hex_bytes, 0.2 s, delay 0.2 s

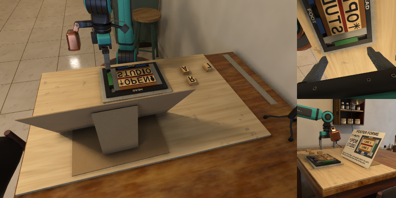R -162 437 662, -2 100 -1, 25 -1 -97, 98. Camera 593, 2 71 70, 100 -3 0

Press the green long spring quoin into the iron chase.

8008008008008008001B8
